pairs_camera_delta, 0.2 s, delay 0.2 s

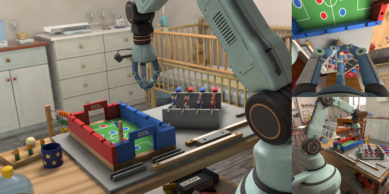R 1 -40 1193, 8 92 38, 10 -38 92, 6, tips 0 -10 146, 10 5 146, -10 6 146. Base. Camera 489, -7 -95 -29

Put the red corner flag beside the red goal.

position x=-84 y=-17 z=+66 rotation rx=-0.6 ry=-23.6 rz=-6.0 grip=-6 thumb thumb_x=+0 thumb_y=+14 thumb_z=-8 index index_x=-19 index_y=-10 index_z=-13 middle middle_x=+19 middle_y=-10 middle_z=-12 | base forward=+0 left=+0 turn_left=+0.0
